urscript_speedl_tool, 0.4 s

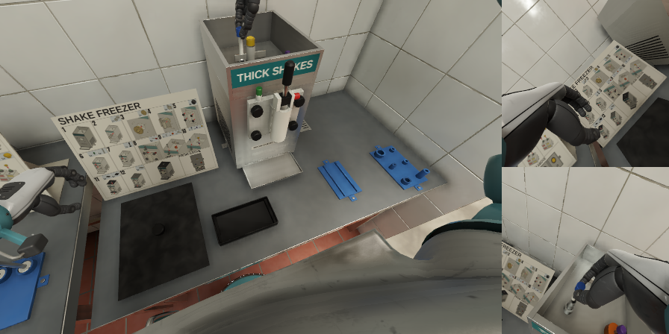R -21 166 493, -32 94 -11, -35 -1 94, 5, tips 16 32 124, 16 59 125, 7 45 62. L -392 376 186, -6 95 30, 17 31 -93, 36, tips 16 -21 124, 24 -72 125, 6 -72 125. Base. Camera 1344, 0 82 57, 100 0 0

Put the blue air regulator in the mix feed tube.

speedl(in_tool([-0.001, 0.002, 0.006, 0.00, 0.00, 0.00]), a=5) # right
rq_move(255) # right
set_thumb([0.000, 0.000, 0.000]) # right
set_index([0.000, 0.000, 0.000]) # right
set_middle([0.000, 0.000, 0.000]) # right
speedl(in_tool([0.000, 0.000, 0.000, 0.00, 0.00, 0.00]), a=5) # left
rq_move(160) # left
set_thumb([0.000, 0.000, 0.000]) # left
set_index([0.000, 0.000, 0.000]) # left
set_middle([0.000, 0.000, 0.000]) # left
set_base([0.000, 0.000, 0.000])
